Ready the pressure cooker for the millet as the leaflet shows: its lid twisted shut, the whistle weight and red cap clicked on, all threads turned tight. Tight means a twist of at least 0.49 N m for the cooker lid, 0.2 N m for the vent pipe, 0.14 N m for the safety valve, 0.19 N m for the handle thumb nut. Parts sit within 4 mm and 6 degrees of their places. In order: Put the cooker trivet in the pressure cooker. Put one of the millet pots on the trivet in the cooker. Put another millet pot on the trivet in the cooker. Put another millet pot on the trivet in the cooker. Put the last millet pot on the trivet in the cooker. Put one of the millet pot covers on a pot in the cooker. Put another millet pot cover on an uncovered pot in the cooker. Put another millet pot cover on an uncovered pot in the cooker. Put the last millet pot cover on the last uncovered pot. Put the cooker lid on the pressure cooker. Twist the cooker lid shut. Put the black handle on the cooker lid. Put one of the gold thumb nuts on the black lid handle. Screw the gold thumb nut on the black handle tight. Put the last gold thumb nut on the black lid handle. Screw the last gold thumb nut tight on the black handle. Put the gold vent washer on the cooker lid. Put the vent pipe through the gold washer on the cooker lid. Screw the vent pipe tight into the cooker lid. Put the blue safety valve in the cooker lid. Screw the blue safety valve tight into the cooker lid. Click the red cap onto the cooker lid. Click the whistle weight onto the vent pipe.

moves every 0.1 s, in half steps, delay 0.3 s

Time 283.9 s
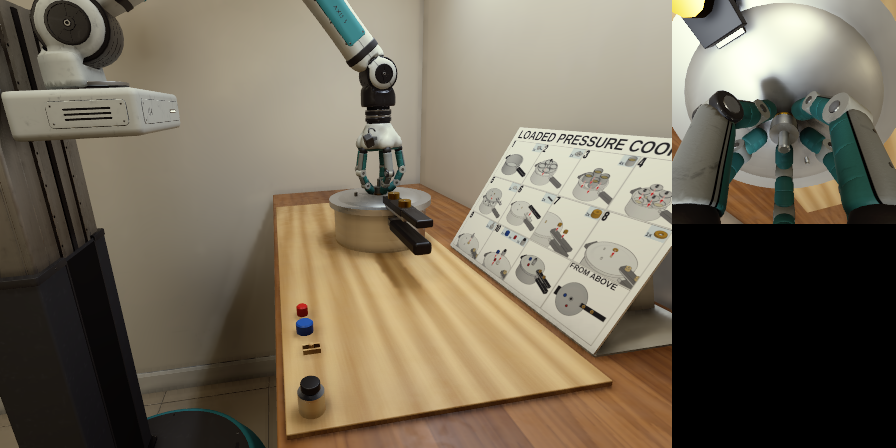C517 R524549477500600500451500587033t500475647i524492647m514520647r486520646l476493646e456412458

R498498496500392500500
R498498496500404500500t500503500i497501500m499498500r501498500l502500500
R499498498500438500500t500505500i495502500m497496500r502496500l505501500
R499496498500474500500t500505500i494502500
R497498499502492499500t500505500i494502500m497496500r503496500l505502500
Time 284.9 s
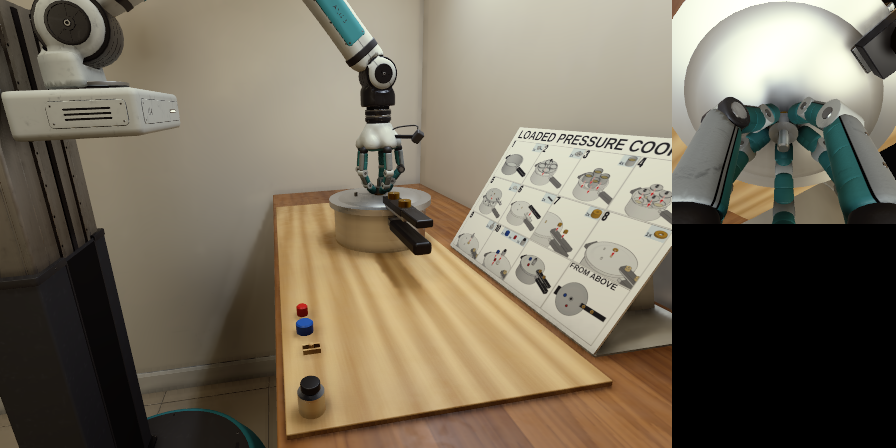C517 R524549477500600500400500497024t500480647i519494647m511516647r488516647l480494647e456412458

R498496496500532500500
R498496496500574500500i493502497m496494497
R498496496500600500500l508502497
R499496498500606500500
R499496498500606500500t500507497i491504495m494492495r505493495l510502495
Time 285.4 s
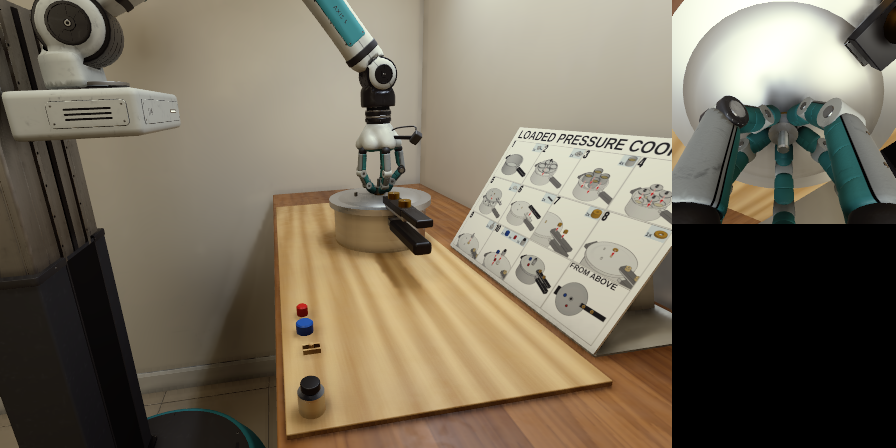C517 R524549477500600500403500522022t500481646i518494646m511515646r489516646l481494646e456412458

R498496496500608500500t500508496i490504494m493490494r505491495l511502494
R498496496500608500500
R498496496500608500500
R498496496500608500500i490504495
R498496496500606500500
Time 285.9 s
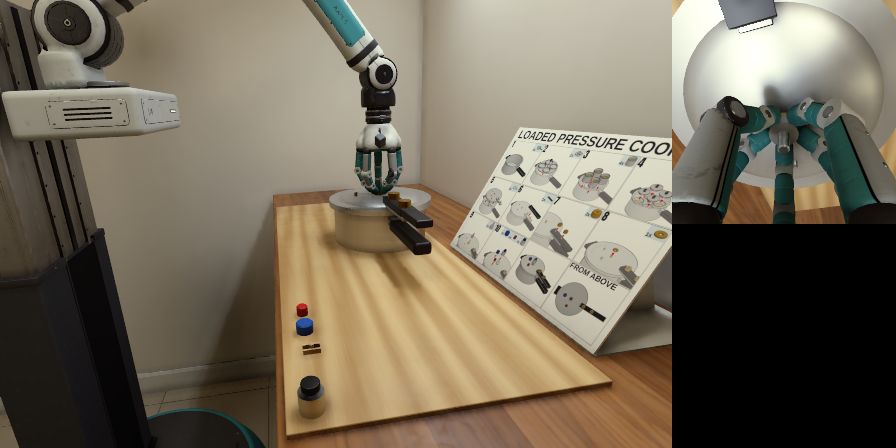C517 R524549477500600500464500593022t500482646i517494646m511515646r489516646l481494646e456412458

R498496496500606500500
R498496496499608498500
R498496496499608498500
R498496496502608499500
R498496496502608499500
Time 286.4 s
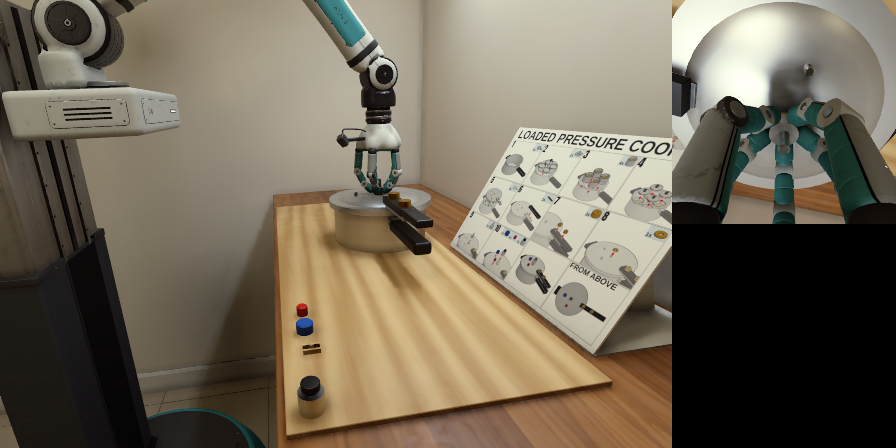C517 R524549477500600500558500581022t500482646i518494646m511515646r489516646l482494646e456412459

R498494496500606500500
R498494496500606500500
R498496496500608500500
R498494496500608500500
R498494496500608500500
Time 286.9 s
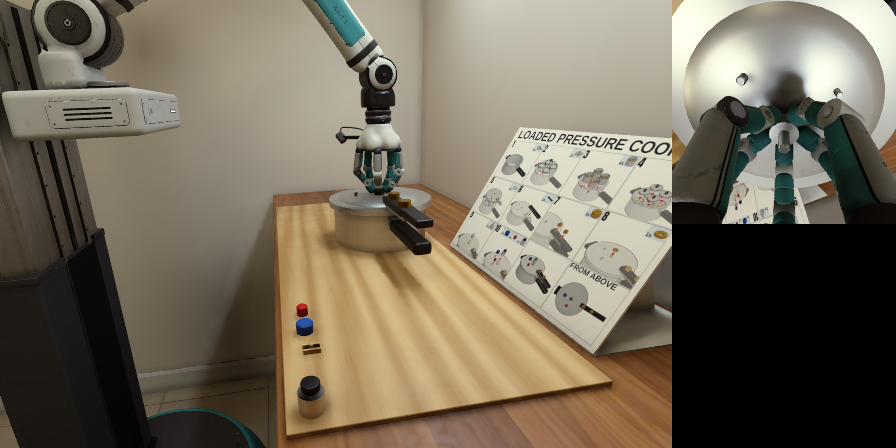C517 R524549477500600500600500496022t500482646i518494646m511515646r489516645l482494646e456412458

R498496496500608500500
R498494496500606500500
R498494496500606500500
R496494497499608498500
R496494497499608498500
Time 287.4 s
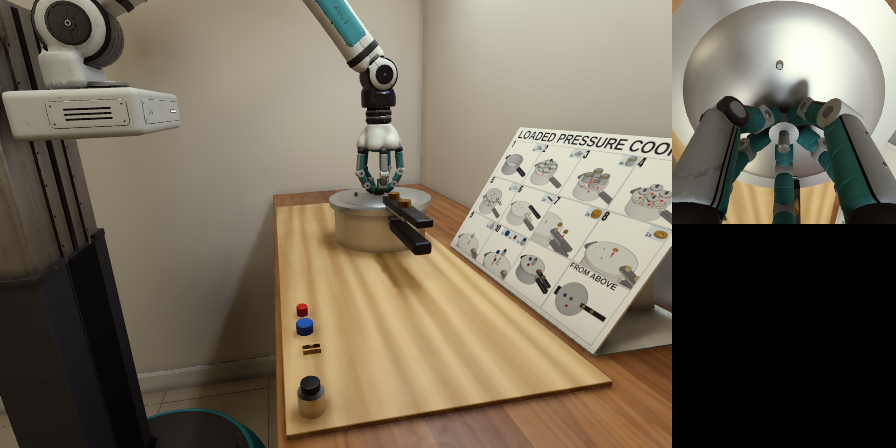C517 R524549477500600500552500415022t500481646i518494646m511515646r489515645l482494646e456412458

R496494497502608499500i490506494
R498494496502608499500
R498494496500606500500
R496494497500606500500
R496494497500590500500t500504498i494503497m496494497r503495497l506502497
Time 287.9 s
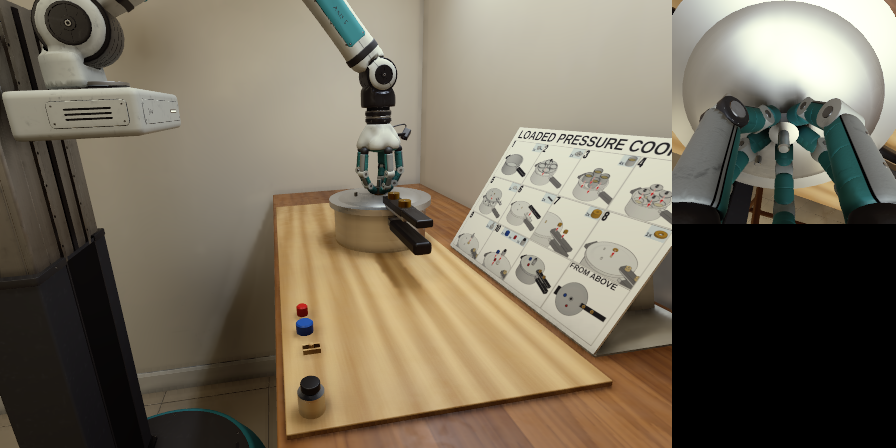C517 R524549477500600500457500410021t500481646i518494646m511515646r489515645l482494646e456412458

Rt500501500i499500500m499499500r501499500l501500500
R496494497500502500500t500499500i501500500m500501500r500501500l499500500
R498496496500476500500m500501500r500501500
R499498498500456500500t500500499i501500499m501501499r499501499l499500499
R499500498500428500500t500500499
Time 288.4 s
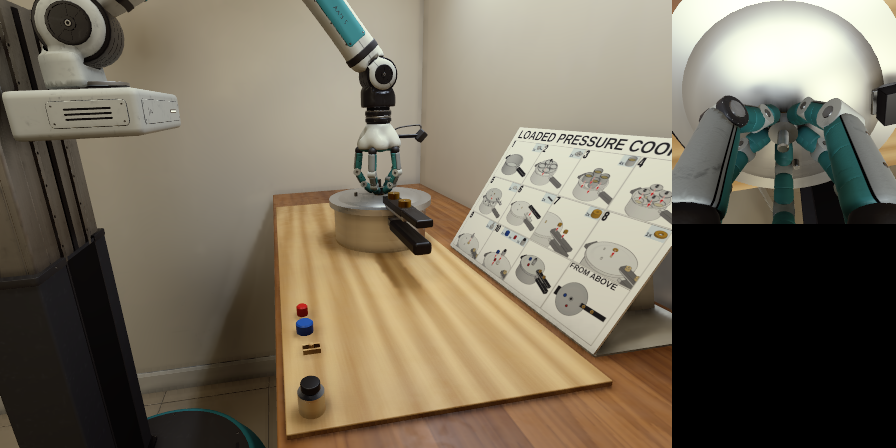C517 R524549477500600500415500447024t500480647i519493647m511516647r488516646l480493647e456412458

R497500499500406500500t500497500i503499500m502502500r498503500l497499500
R496498497500398500500t500497500l498499500
R498498496500396500500t500498500r499501500
R498498496500396500500t500499500i502499500m502502500r500501500
R499498498500396500500r500501500l499500500
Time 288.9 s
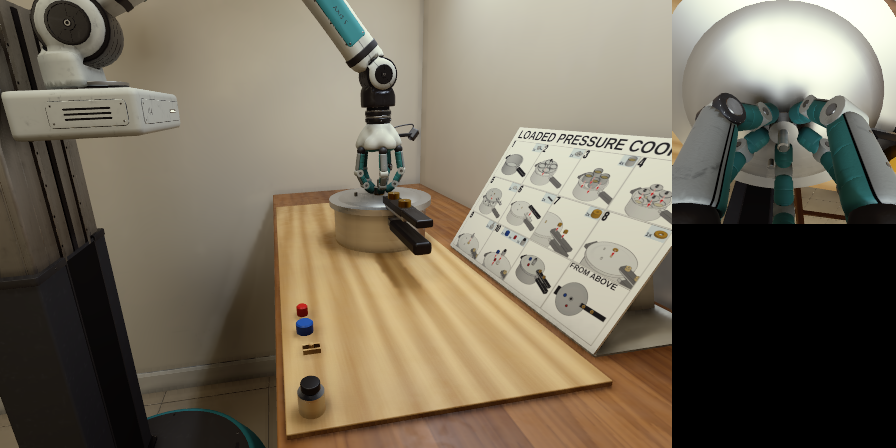C517 R524549477500600500467500406029t500477646i521493646m513518646r486518646l478492646e456412459

R499498498500396500500t500499500r499501501l499500501
R499498498500396500500r499501501
R496498497500396500500
R496498497501396502500
R499498498500396500500i501500500
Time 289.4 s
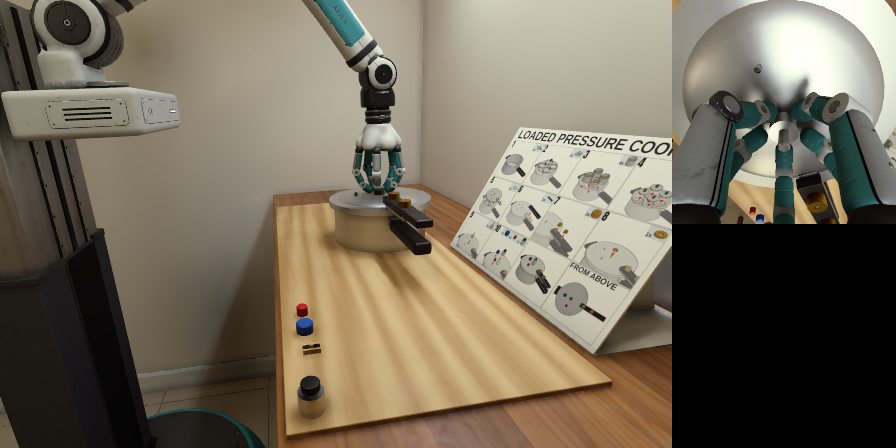C517 R524549477501600500559499419033t500476646i523492646m514520646r486520646l477492647e456412459

R499498498500396500500
R499498498500396500500
R498498496500396500500
R498498496500396500500
R499498498500410500500t500502500i498501500m499499500r502498500l503501500
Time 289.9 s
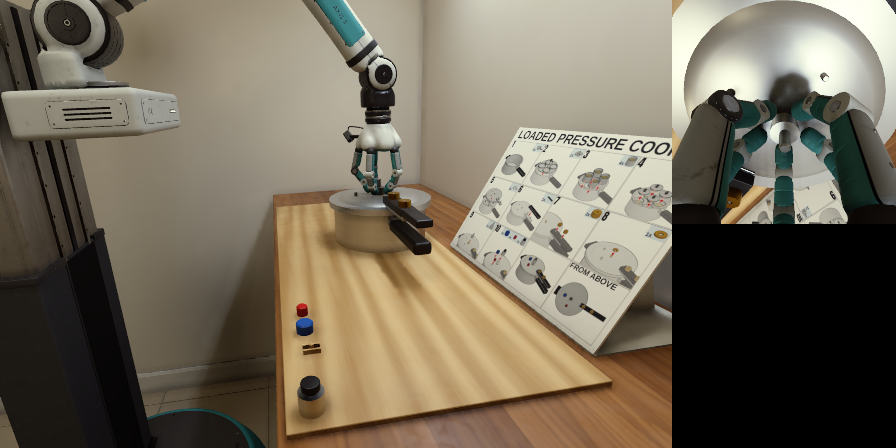C517 R524549477500600500600500501033t500475646i524492646m514520646r485520647l477492647e456412458

R499498498500446500500t500504500i496501500m498497500r503496500l505502500
R497498499500478500500l505502500
R496496497500494500500t500504500i496501500m497497500r503496500l505502500
Rt500504500i496501500m497497500r502497500
R498498496t500499500i499500500m499499500r501498499l502501499
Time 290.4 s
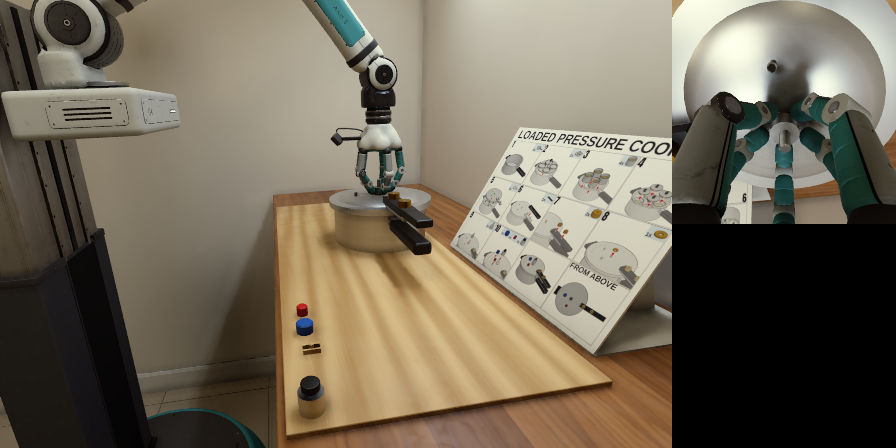C517 R524549477500600500580500560027t500478646i521493646m513518646r488517647l480493647e456412458

Rt500502498i496502497m497496497r504495496l507502496
R499498498500516500500t500504497i493503495m495493495r506492494l510503494
R499498498500556500500i493502496r505493495l509503495
R497498499500590500500
R496496497500604500500i493503497
R496496497500606500500t500505498i492504496m494494496r505492496l510503495
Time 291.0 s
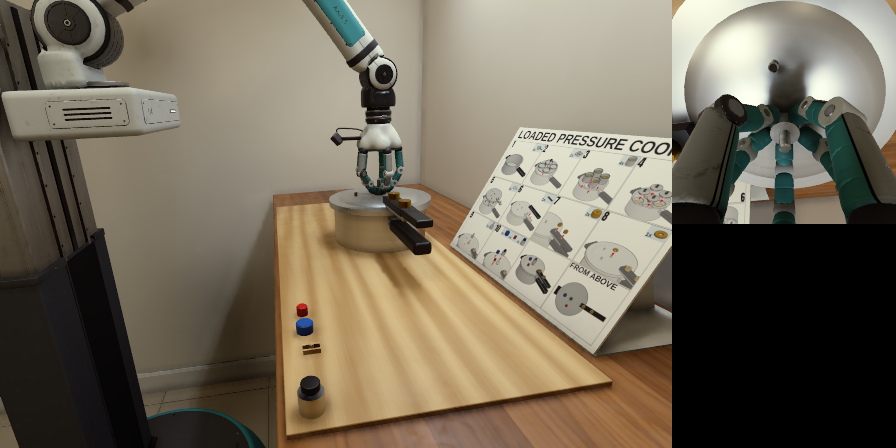C517 R524549477500600500585500553023t500481645i519494645m512516646r489516646l482494646e456412458

R499496498500606500500t500506497i491504495m493493495r505491495l511503494
R499496498501606497500m492492495r506490495l512503494
R498496496501606497500i491504495
R498496496500606500500
R499496498500608500500i491505495
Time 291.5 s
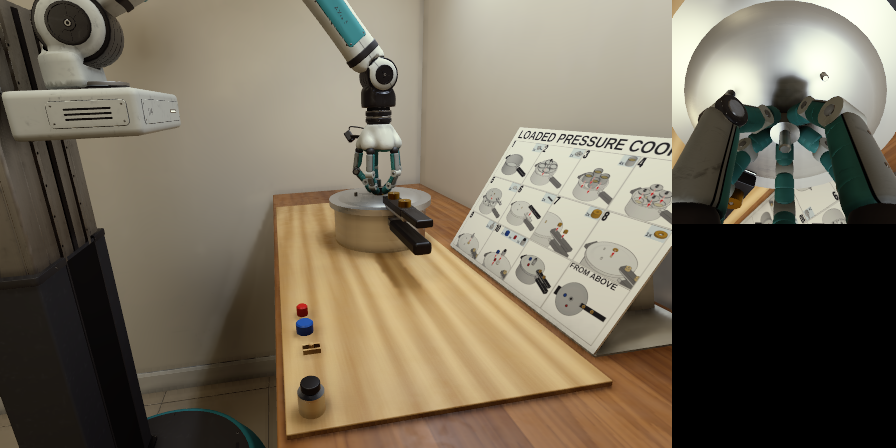C517 R524549477499600500592500462022t500481645i518493645m512516646r489515646l483495646e456412459

R499496498500608500500
R498496496502606499500
R498496496502606499500t500505498i493505496m494494496r504492495l510502495
R498496496500606500500t500504498i494505497m494496497r502493496l509501495
R498496496500606500500t500505498i493507496m493496496r502491496l511500495
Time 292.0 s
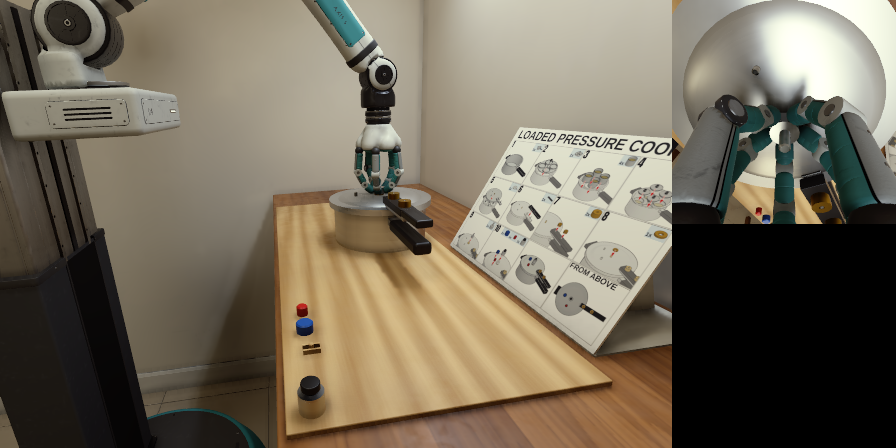C517 R524549477500600500520500402022t500481645i518493645m512515646r490515646l483495646e456412458

R498496496500608500500t500506497i493510495m492495496r501489495l512499494
R498496496500608500500t500507497i492510495r500488495l513498494
R499496498500582500500t500504498i496505498m497497498r501495498l507498497
R499496498499536498500t500501500i500499500m501500500r501501500l500498500
R501498497499496498500t500500499m501501500r500502500
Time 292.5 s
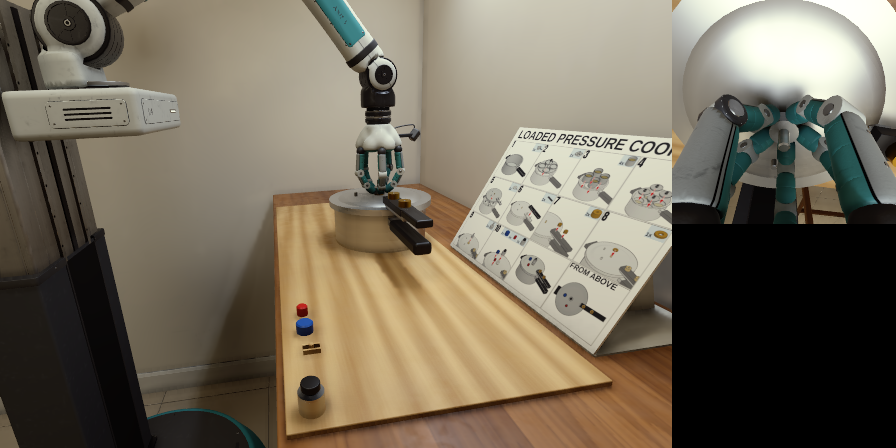C517 R524549477500600500430500429021t500480646i518492646m511515645r491515646l482498646e456412458

R501498497500474500500t500500499i500498499m501501500r500502500l500498500
R498500496500458500500t500499500i501499500m501501500r499501500l500498500
R498498496500440500500t500499500i501499500m501501500r499501500
R496498497500430500500t500498500i502499500m501502500r499502500l499499499
R497498499500428500500i501499500l499499499
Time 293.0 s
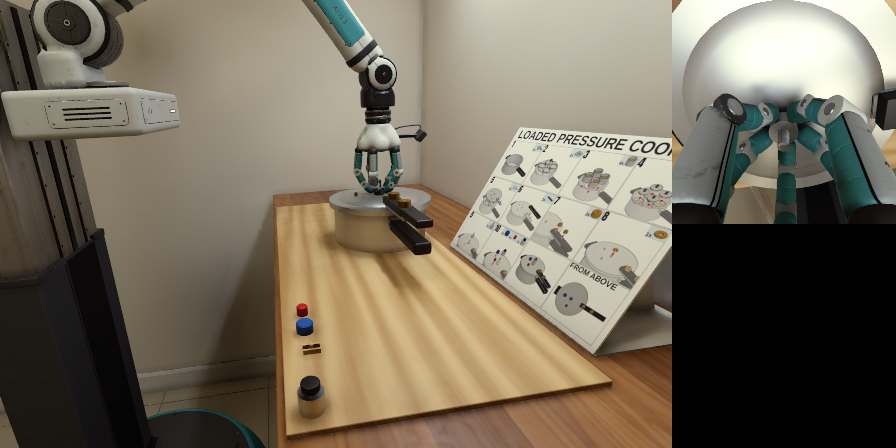C517 R524549477500600500421500438025t500479646i519491646m513515646r491518646l480497647e456412458

R499498498500442500500t500503501i499503501m498500501r499496501l501498500
R499498498500466500500m497499501l500498501
R498498496500484500500i497503501m497498501
Rt500501500i499501500m499500500r500498499l501500500
Rt500504497i495502497m498497497r503495496l506502497
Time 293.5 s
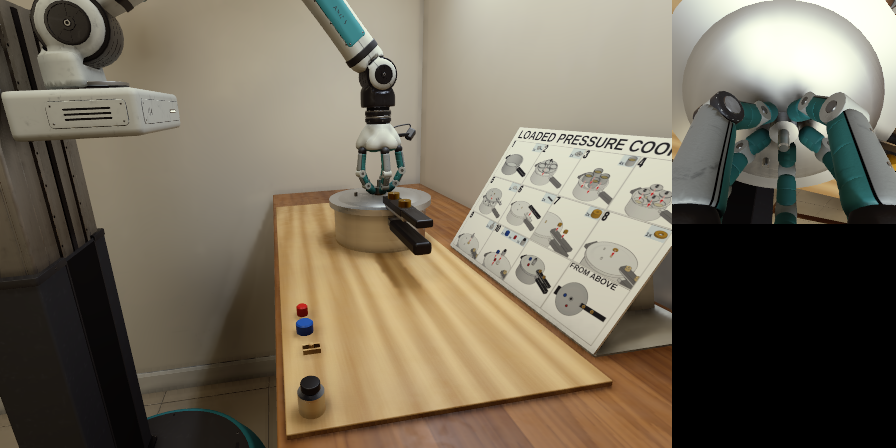C517 R524549477500600500468500405026t500479647i520492647m513517646r489517647l479494647e456412459

Rt500507496i491503495m495493495r506491494l510503495
Ri493503496m496494497r505493496l508502496
R496498497500510500500t500508496i491503495m495493496r506492495l509503495
R497498499500524500500r506491495l510503495
R497498499500534500500i490503495r506491495
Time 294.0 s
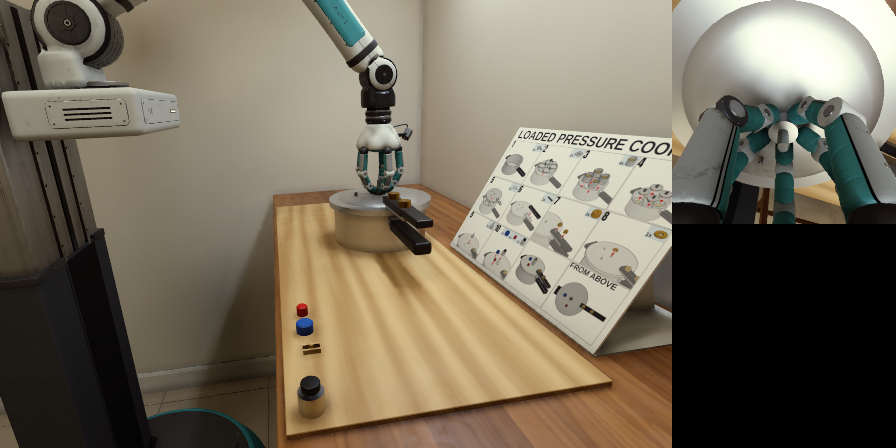C517 R524549477500600500471500404022t500480646i518494646m511515645r490515646l481494646e456412458

R498496496500538500500m494494496l509502496
R498496496502538499500t500509496i489505494m492493495r505488494l510501495
R498496496502538499500t500510495i488507493m490493494r504486493l512500494
R498496496500530500500t500512494i487509492m488492493r505484492l514499493
R499496498500516500500i488510492r504484492l515498493
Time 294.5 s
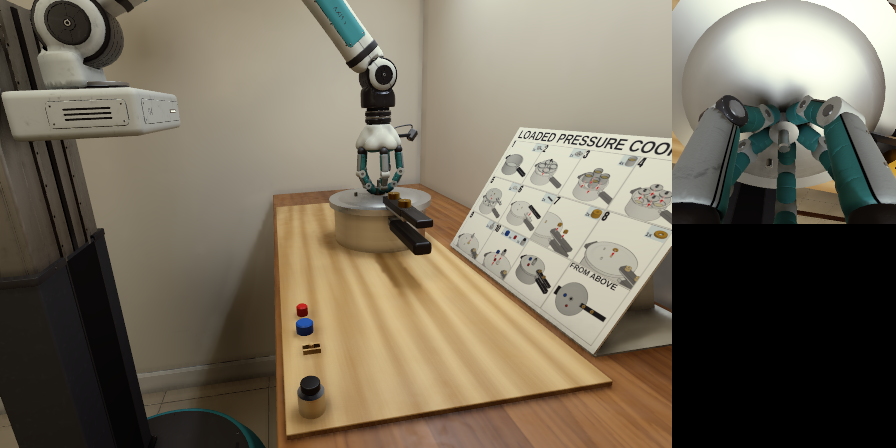C517 R524549477500600500448500415022t500480646i517492646m513513645r492517646l482496645e456412458

Ri489511492m487494493l515496493
Ri490512493r503483492
Rm486495493l516495493
hold
Ri490513493m485495493r502483492l516493493
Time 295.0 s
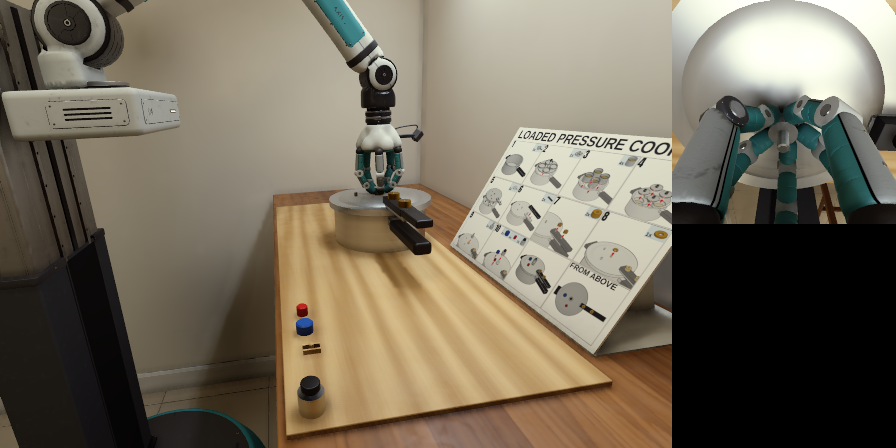C517 R524549477500600500435500424021t500481646i516491645m513512645r493517646l481497645e456412458

hold
R499494498
Ri490513492m485496493r502482491
hold
hold
R497494499500518500500t500510495i491510494m485497494r503484492l515494493
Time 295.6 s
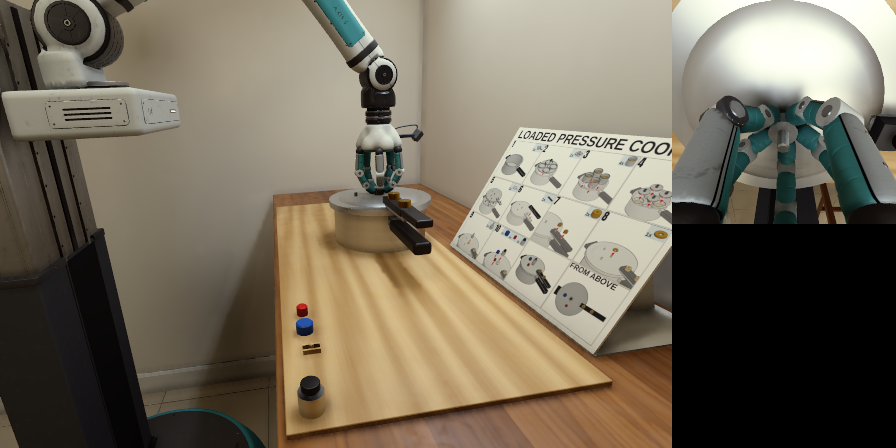C517 R524549477500600500435500424021t500481646i517494646m512513645r491516646l482495646e456412458

R497496499500534500500
R499496498500540500500i492509494m487497494r502485493l514495494
R498496496500536500500t500507496i493506495m494495496r503490495l508501496
Rt500502499i497500499m500497499r500496499l501504500
R498496496500500500500t500499500i499497500m503499501r499500500l498503501
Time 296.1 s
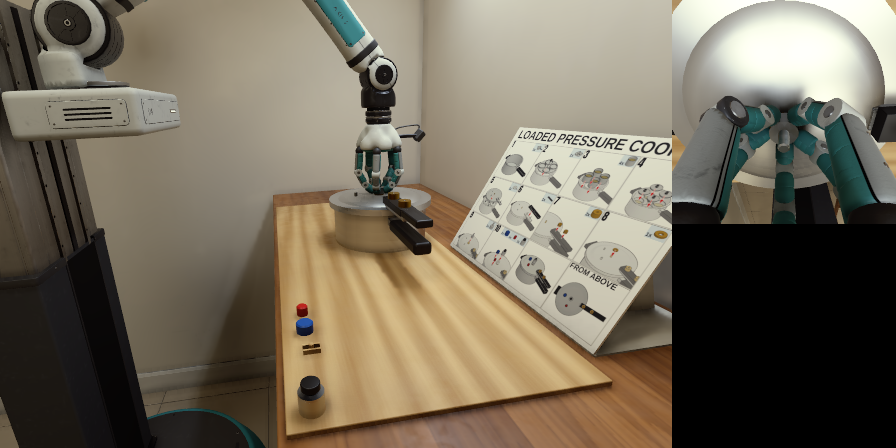C517 R524549477500600500422500437021t500481646i519497646m506518645r490515646l485488645e456412458

R498496496500480500500i500498500m503499500l497503500
R499496498500464500500t500499500m503499500r499500500
R499498498500442500500i501499500m503500500r499500500l498502500
R499498498500420500500t500497500i503498500m503502500r498502500l496501500
R498498496502410499500m503502500r498503499
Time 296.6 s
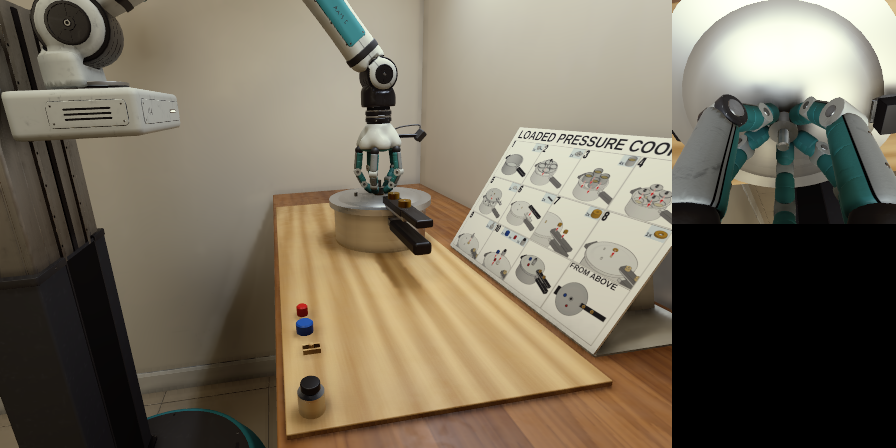C517 R524549477500600500426500433025t500479647i520495646m508518645r489516647l481491646e456412458

R498498496502408499500i502499500m502501500
R496498497500408500500r498502500l499500500
R497498499500408500500m502500500l499500500
R497498499500408500500t500499500i501499501m502501501
R498498496500414500500t500502500i499500500m502499501r500499500l500501500
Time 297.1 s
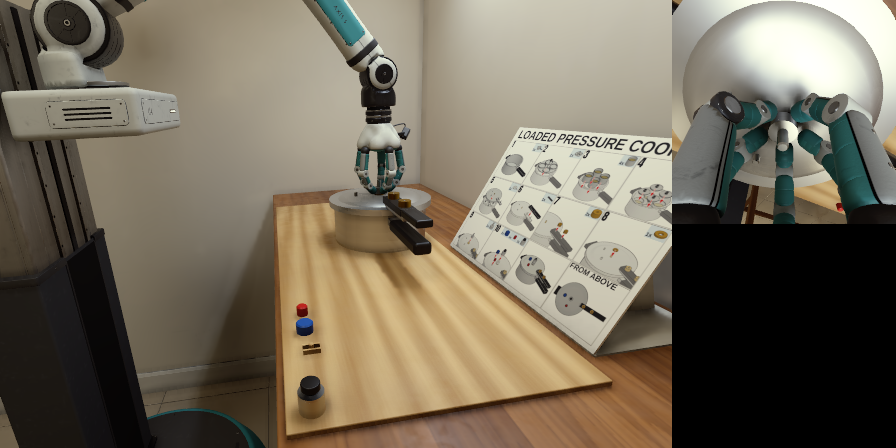C517 R524549477500600500496500400031t500476647i522493646m511520646r487519646l478492646e456412458

R498498496500442500500t500505500i496501500m499497501r503496500l503502501
R498498496500472500500i495502500
Rt500505500i495501500m497496500l504502500
R499498498500498500500t500501499i499500499m500499499r500499499l501501499
Rt500504497i495501497m497496497r503496497l505502497
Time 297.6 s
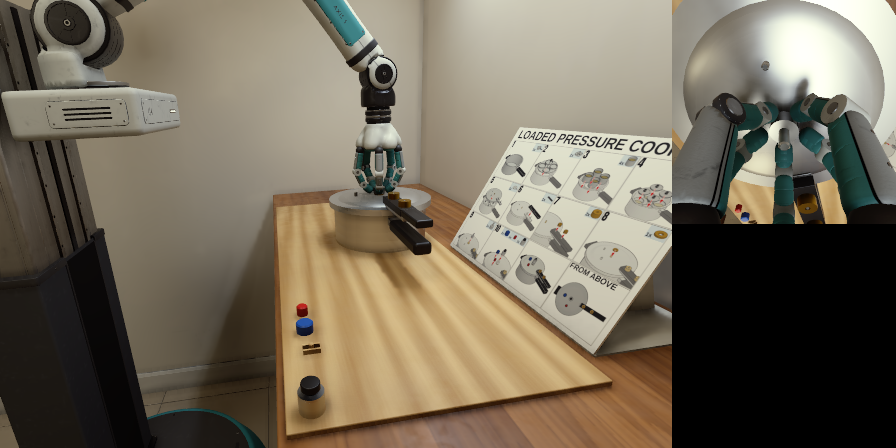C517 R524549477500600500554500416027t500479647i520493647m513518647r488517647l479493647e456412458

Rt500507496i491503495m495492495r506492495l509503495
Rt500506497i492502496m496494496r505494496l507502496
Rm496495497r504495497l506502497
R496496497500520500500
R498496496500554500500
R499496498500578500500
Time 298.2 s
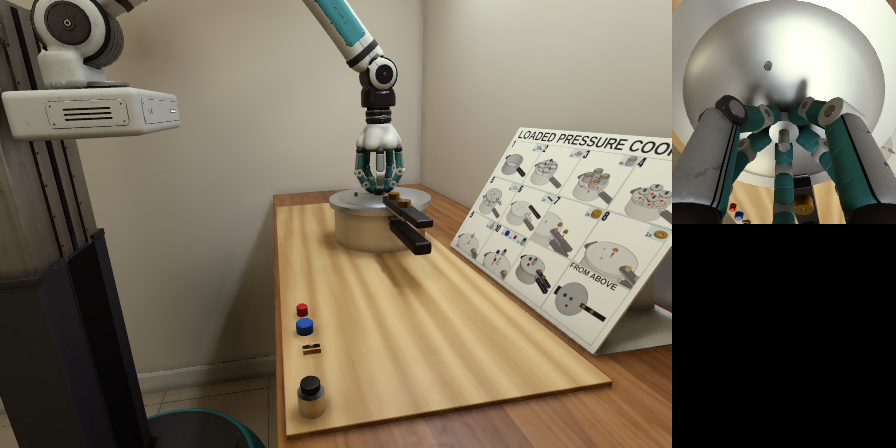C517 R524549477500600500555500416022t500480646i519494646m511515645r489515645l482494645e456412459

R499496498502588499500
R498496496502588499500i495506497m494497498r501493498l507497498
R498496496500588500500t500506497i494508496m493496497r500491497l509495497
R498498496500590500500t500507497i494510496m492495496r501489496l510496496
R497498499500590500500t500506498i495507497m493498498r500492497l508497497
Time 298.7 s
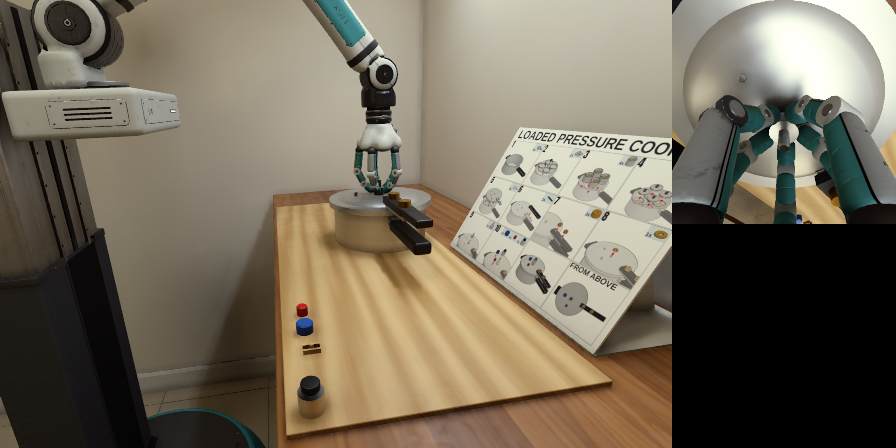C517 R524549477500600500500500400022t500481646i517490646m513514645r491517645l481498645e456412458

R496498497500566500500t500503499i498504499m497499499r500496499l503500499
Rt500500499i499498500m501500500r499500500l499502500
R498498496500494500500t500499500i500498500l499502500
R498498496500474500500m500501500r500501500l499501500
R499498498500458500500t500499500i501499500m500501500l499500500
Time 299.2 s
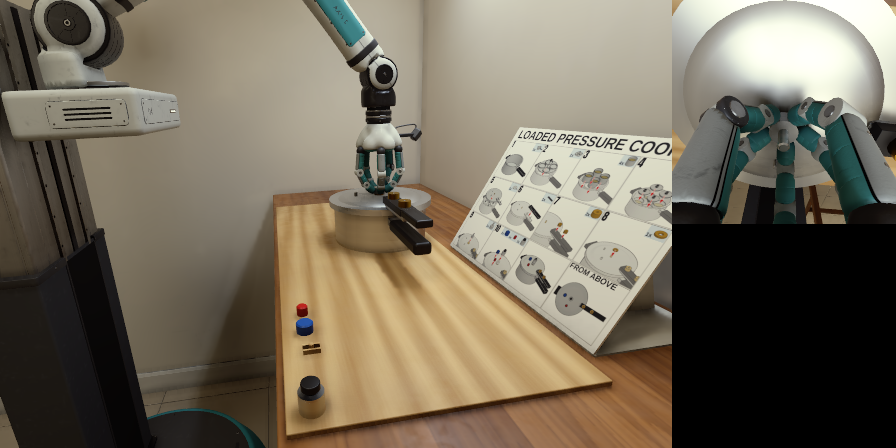C517 R524549477500600500436500423023t500480646i518494646m512515646r489516646l481494646e456412458

R497498499500440500500m501502500r500501500l498500500
R497498499500430500500t500497499i503499499r499503499l497500499
R499498498500428500500t500498499i503499499l498500499
R498498496500442500500t500504500i501501500m497498500r501496500l504500500
R498498496500464500500t500503501i503501501m497498501r500497501l503499501
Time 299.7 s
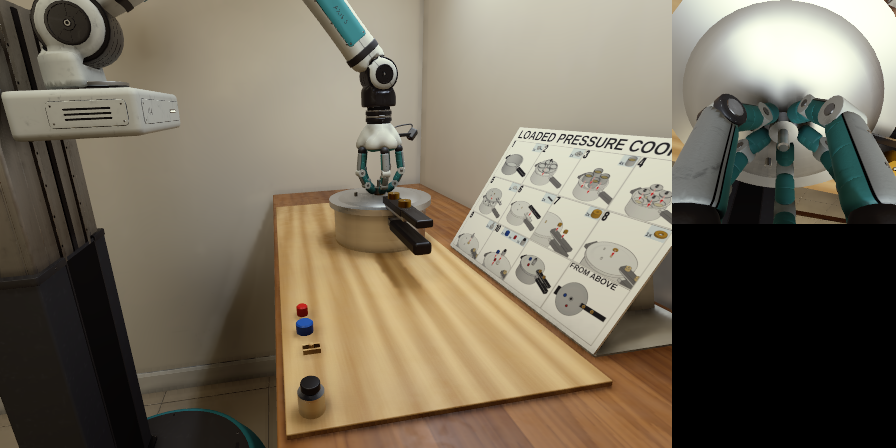C517 R524549477500600500468500405026t500478646i520492646m513516646r489518646l479495646e456412459

R499496498502484499500t500503501
Rt500501500i501500500m499500500l502500500
Rt500503498i495501498m497496497r503496497l504501498
Rt500507496i491503496m495492494r506492495l509503495
Rt500509496i488504495m493489493r507490494l511503494
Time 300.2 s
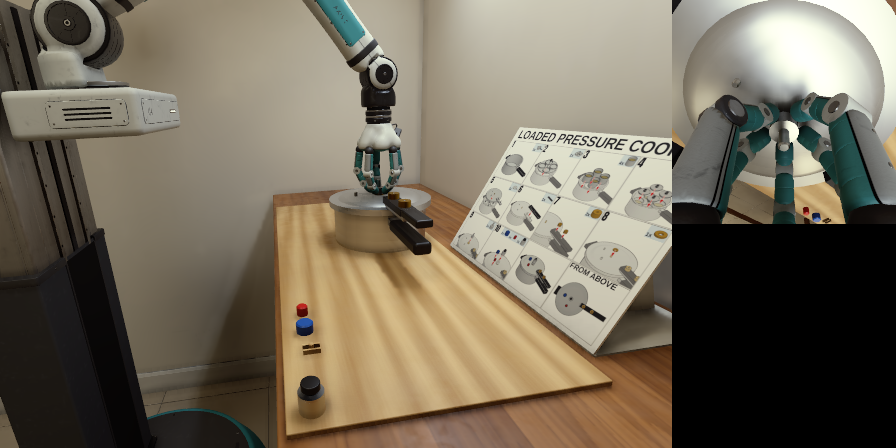C517 R524549477500600500505500400025t500479647i523493646m512516647r488517647l480494647e456412458

Rt500508496i492503496
R499496498500504500500t500509495i491503495m492489493r507490493l511504494
R499496498500516500500t500510495i489504494m491487492r508488492l512504493
R499496498500530500500r509488492l513504493
R499496498499536498500m490487491
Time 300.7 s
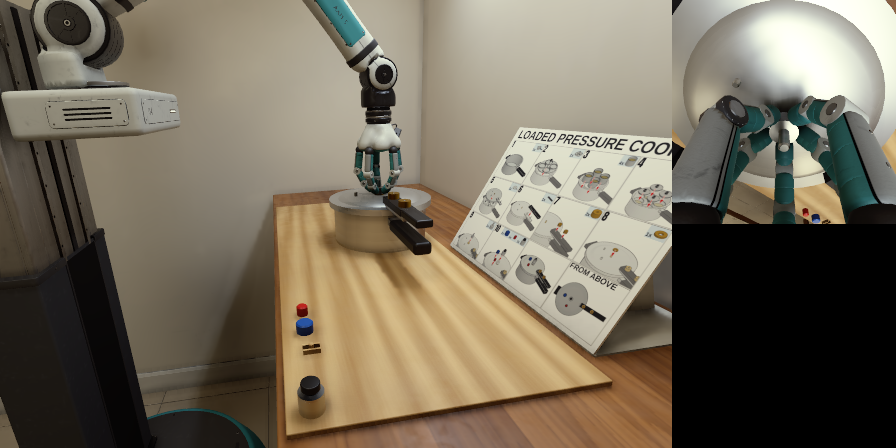C517 R524549477500600500503500400022t500481646i519494645m511515646r489515646l482494645e456412458

R499496498499538498500t500510494m489488491r507488492
R499496498500538500500
R498496496500536500500i490506494m487490491r505486492l513499493
R498496496500522500500t500510495i491508494r504486493l514497493
Rm485492492r503486493l514496493
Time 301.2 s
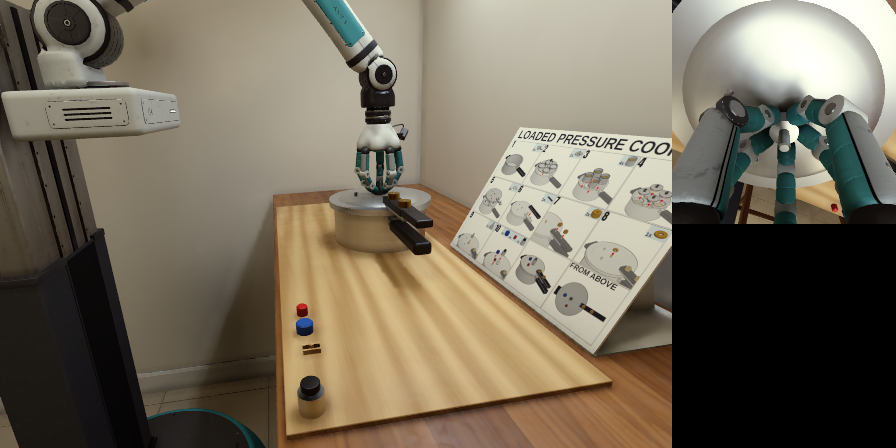C517 R524549477500600500473500404021t500481645i517492644m514512645r492516645l482498645e456412459

R499496498502502499500i492510495r502485494l515495494
hold
R499496498500502500500i492511494m484493492r501485493l515494493
R499496498
Ri492512494m484493492r501484493l516493493
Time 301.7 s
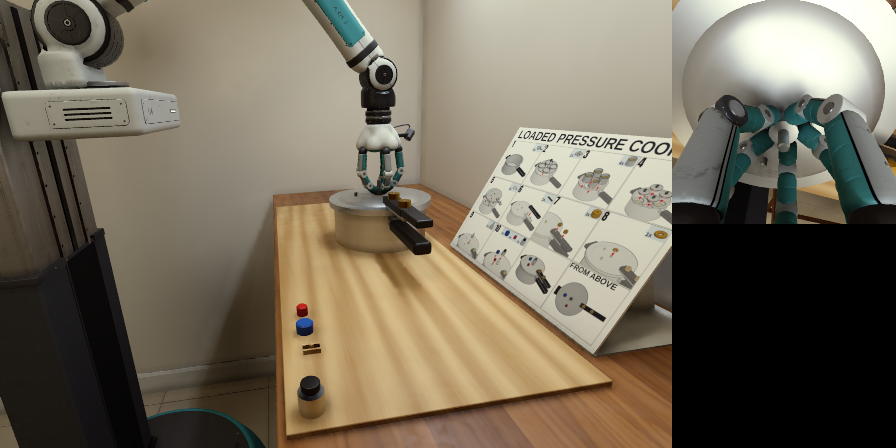C517 R524549477500600500464500407021t500481646i517491644m514512645r493516645l482498645e456412458

Rt500508496i494509496m491493494r501488495l511499495
Rt500503499i498503499m497497499r500496499l504499499
Rt500499500i500499500m502499500r500501500l499500500
Ri500499500m502500500
Rt500499499i501500499r499500499
Rm501500499r499500499l500499499
